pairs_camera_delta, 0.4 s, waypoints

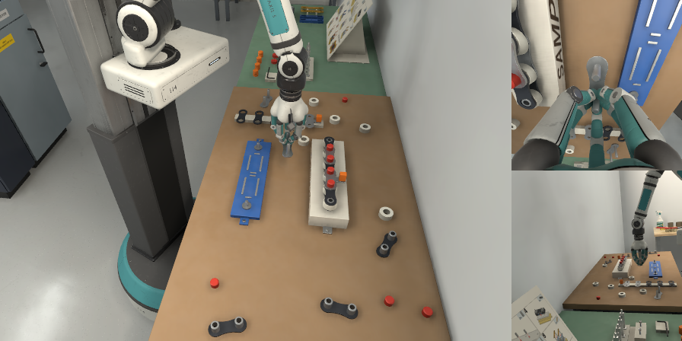R 96 -95 1097, 1 72 69, -56 -57 60, 4, tips 0 -9 146, 9 -3 147, 6 8 146, -6 9 147, -10 -3 147. Base. Camera 1620, 0 -72 -69

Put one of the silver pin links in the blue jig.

position x=-70 y=+58 z=-36 rotation rx=-0.6 ry=+2.7 rz=+2.6 grip=-4 thumb thumb_x=+0 thumb_y=+13 thumb_z=-8 index index_x=-18 index_y=+6 index_z=-13 middle middle_x=-12 middle_y=-13 middle_z=-11 ring ring_x=+11 ring_y=-18 ring_z=-13 little little_x=+19 little_y=+7 little_z=-13 | base forward=+0 left=+0 turn_left=+0.0
